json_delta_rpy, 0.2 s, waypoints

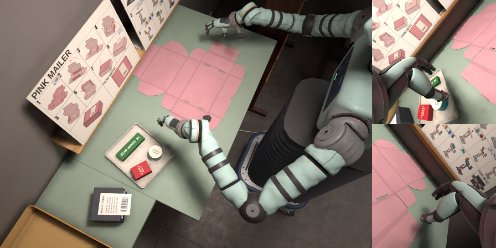R 586 -197 111, 20 3 -98, 97 16 20, 53, tips 13 7 105, 18 73 106, 4 72 105. L 547 311 139, 15 -3 -99, -98 11 -15, 62, tips 13 -3 105, 17 -79 106, 4 -76 105. Base. Camera 313 684 1178, 17 -36 -92, -90 -44 1

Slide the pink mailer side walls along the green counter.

{"right": {"position": {"x": 50.0, "y": 10.6, "z": -45.3}, "rotation": {"roll": 0.5, "pitch": -3.7, "yaw": -0.5}, "grip": 0.50, "thumb": {"thumb_x": 0.0, "thumb_y": 6.3, "thumb_z": -0.2}, "index": {"index_x": 0.0, "index_y": -5.7, "index_z": 0.0}, "middle": {"middle_x": 0.0, "middle_y": -5.0, "middle_z": 0.0}}, "left": {"position": {"x": 57.5, "y": -69.6, "z": -20.4}, "rotation": {"roll": 0.0, "pitch": -2.2, "yaw": -2.0}, "grip": 0.62, "thumb": {"thumb_x": 0.0, "thumb_y": -5.4, "thumb_z": 0.0}, "index": {"index_x": 0.0, "index_y": -1.4, "index_z": -0.2}, "middle": {"middle_x": 0.0, "middle_y": 7.2, "middle_z": 0.0}}, "base": {"forward": 0.0, "left": 1.0, "turn_left": 0.0}}
